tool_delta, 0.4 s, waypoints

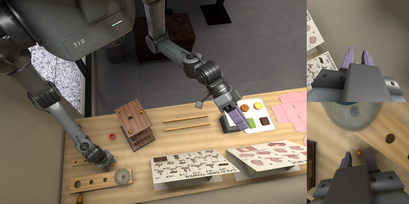R -251 1108 108, 21 96 -16, -59 0 -80, 38. L 302 558 181, 54 28 -79, -52 -63 -58, 26. Base. Camera 1164, 0 90 43, 100 0 0

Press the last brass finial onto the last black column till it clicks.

R494501520500500500500 L500500500
